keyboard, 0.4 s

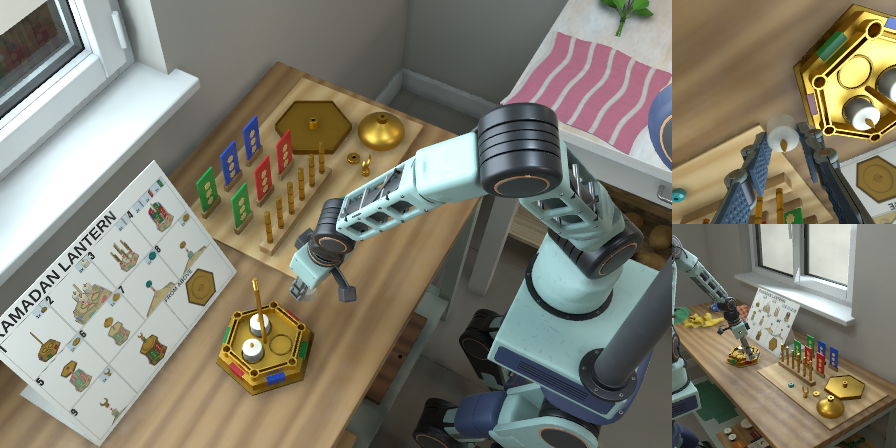R -46 1152 691, -20 96 20, -69 0 -72, 34. Base. Camera 1242, 1 81 59, 100 -1 0

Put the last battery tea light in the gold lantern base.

> a26 r4 s68 q15 x10
